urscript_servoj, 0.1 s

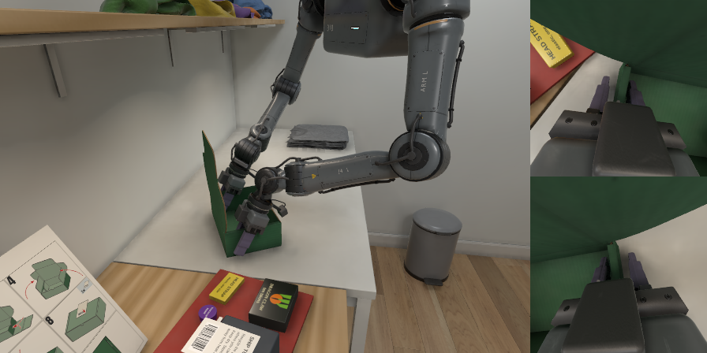R joints 10 26 -58 88 7 -56 55, 436 -126 29, 49 -1 -87, 2 -100 2, 35. L joints 7 23 -56 87 15 -58 48, 429 116 29, 48 4 -87, 4 -100 -2, 33. Torso joints 694. Base. Camera 553 844 582, -25 -87 -42, -96 28 -3
servoj([0.1702, 0.4610, -1.0127, 1.5347, 0.1170, -0.9777, 0.9515]) # right
rq_move(159) # right
servoj([0.1197, 0.3952, -0.9780, 1.5258, 0.2545, -1.0104, 0.8403]) # left
rq_move(165) # left
set_torso([0.694])
set_base([0.000, 0.000, 0.0000])

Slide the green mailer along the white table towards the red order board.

servoj([0.1692, 0.4598, -1.0101, 1.5317, 0.1137, -0.9754, 0.9527]) # right
rq_move(97) # right
servoj([0.1226, 0.3928, -0.9863, 1.5202, 0.2675, -1.0080, 0.8401]) # left
rq_move(76) # left
set_base([0.000, 0.000, -0.0002])
